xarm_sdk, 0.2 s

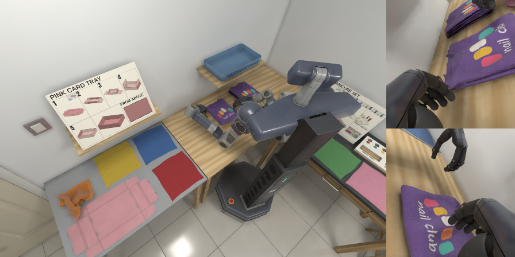R 431 2 91, 18 20 -96, 35 90 25, 72, tips 15 3 125, 21 91 126, 4 91 125, -12 91 122, -28 92 108. L 465 296 76, 11 -14 -98, -63 75 -18, 53, tips 15 -13 124, 21 -81 126, 4 -81 125, -13 -82 121, -27 -83 109. Base. Camera -406 675 1225, 55 -19 -81, -31 -95 2
right.set_servo_cartesian([431.1, 1.8, 90.6, 165.2, 5.0, 157.2])
right.set_gripper_position(640)
right.move_thumb(15.2, 3.5, 124.8)
right.move_index(21.0, 90.8, 125.5)
right.move_middle(4.1, 90.7, 125.3)
right.move_ring(-12.0, 91.4, 121.7)
right.move_little(-27.6, 91.8, 108.3)
left.set_servo_cartesian([465.0, 295.9, 75.9, -169.8, -0.1, -140.0])
left.set_gripper_position(466)
left.move_thumb(15.1, -12.9, 124.3)
left.move_index(21.1, -80.5, 125.5)
left.move_middle(3.8, -80.5, 125.5)
left.move_ring(-12.5, -81.5, 121.4)
left.move_little(-27.1, -83.0, 109.2)
base.move(0.0, 0.0, 0.0)

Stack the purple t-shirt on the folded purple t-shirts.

right.set_servo_cartesian([426.6, 10.8, 91.1, 165.2, 4.9, 157.8])
right.set_gripper_position(642)
right.move_thumb(15.3, 3.2, 124.8)
right.move_index(20.9, 90.7, 124.7)
right.move_middle(4.1, 90.9, 126.1)
right.move_ring(-12.0, 91.2, 121.7)
right.move_little(-27.8, 92.6, 108.3)
left.set_servo_cartesian([464.9, 296.1, 75.8, -169.8, -0.1, -140.0])
left.set_gripper_position(467)
left.move_thumb(15.0, -13.2, 124.2)
left.move_index(21.1, -80.3, 125.5)
left.move_middle(3.8, -80.4, 125.5)
left.move_ring(-12.5, -81.7, 121.4)
base.move(3.6, -3.0, -0.8)
